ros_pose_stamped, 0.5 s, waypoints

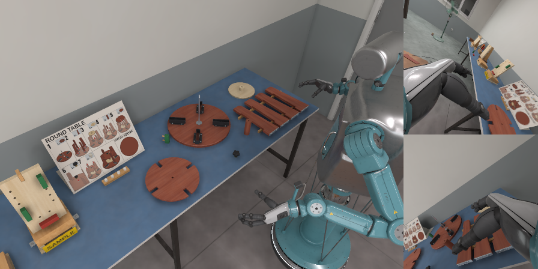R 301 -378 253, 67 70 -25, 72 -69 -2, 96, tips 15 -12 123, 21 106 124, 4 106 125. L 339 481 282, 95 -19 -26, -16 -98 13, 96, tips 15 12 123, 21 -106 124, 4 -106 125. Base. Camera 246 1103 1216, 31 -65 -70, -90 -44 2
right_pose: {position: {x: 0.3014, y: -0.3784, z: 0.2530}, orientation: {x: -0.729, y: -0.304, z: -0.561, w: 0.250}}
right_gripper: {position: 0.0960}
right_thumb: {thumb_x: 0.0150, thumb_y: -0.0120, thumb_z: 0.1231}
right_index: {index_x: 0.0212, index_y: 0.1056, index_z: 0.1243}
right_middle: {middle_x: 0.0040, middle_y: 0.1063, middle_z: 0.1253}
left_pose: {position: {x: 0.3385, y: 0.4813, z: 0.2820}, orientation: {x: 0.793, y: -0.025, z: 0.601, w: 0.099}}
left_gripper: {position: 0.0960}
left_thumb: {thumb_x: 0.0151, thumb_y: 0.0119, thumb_z: 0.1231}
left_index: {index_x: 0.0212, index_y: -0.1056, index_z: 0.1243}
left_middle: {middle_x: 0.0040, middle_y: -0.1061, middle_z: 0.1253}
base: {forward: 0.0000, left: 0.0000, turn_left: 0.000}

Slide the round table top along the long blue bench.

right_pose: {position: {x: 0.3026, y: -0.3778, z: 0.2529}, orientation: {x: -0.729, y: -0.304, z: -0.560, w: 0.250}}
left_pose: {position: {x: 0.3398, y: 0.4818, z: 0.2813}, orientation: {x: 0.793, y: -0.025, z: 0.600, w: 0.099}}
base: {forward: 0.0474, left: 0.0236, turn_left: -0.196}
